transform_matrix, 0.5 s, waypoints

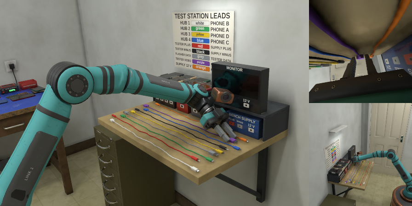R 924 -248 16, -5 -82 -57, 100 -6 0, 27. Camera 67 -878 535, 59 74 -33, 77 -64 -7
matrix: 0.031 0.998 -0.050 0.924 0.570 -0.059 -0.819 -0.248 -0.821 -0.003 -0.571 0.016; gripper: 0.027

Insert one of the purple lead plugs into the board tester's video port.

matrix: 0.031 0.998 -0.051 0.924 0.571 -0.059 -0.819 -0.247 -0.820 -0.004 -0.572 0.015; gripper: 0.000
